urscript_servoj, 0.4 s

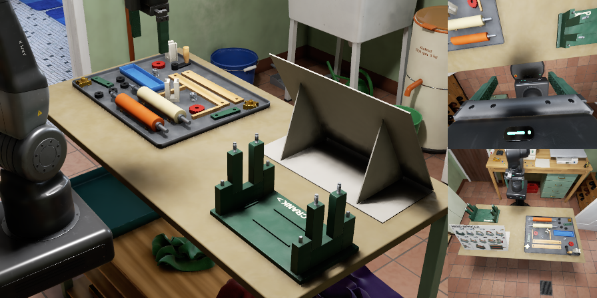R joints -20 2 91 0 87 20, 385 49 360, 0 0 -100, 0 -100 0, 110. Torso joints 499. Base. Camera -269 -1156 890, 50 70 -51, 81 -58 -1
servoj([-0.3470, 0.0341, 1.5840, -0.0001, 1.5236, 0.3471])
rq_move(0)
set_torso([0.499])
set_base([0.000, 0.000, 0.0000])

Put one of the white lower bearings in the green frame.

set_base([0.009, 0.105, 0.0005])
